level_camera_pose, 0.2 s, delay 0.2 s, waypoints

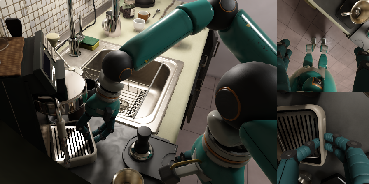R -83 529 425, -27 96 -10, 90 29 34, 4, tips 0 -12 144, 12 8 146, -12 8 146. L 129 382 179, 0 100 0, -25 0 97, 126, tips 0 75 145, 12 -74 147, -12 -74 147. Camera 565, 6 64 76, 100 -9 0
R479632356473596490590529534004t500500500i500500500m500500500 L532595295500600500475500597126t500500500i500500500m500500500

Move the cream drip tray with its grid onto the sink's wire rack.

R484632358473596489589529534000t500527484i500479489m500479489
